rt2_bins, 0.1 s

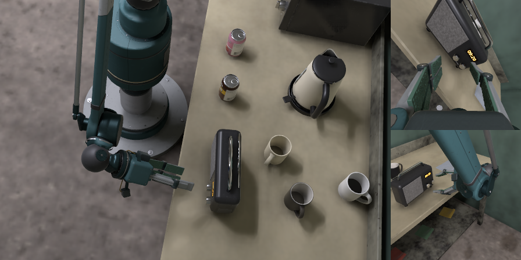R 288 -648 109, 87 10 -49, 46 -55 70, 81. Camera 259 -1184 1721, 3 41 -91, 98 16 10

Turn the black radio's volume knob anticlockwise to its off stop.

0 125 127 133 127 134 127 130
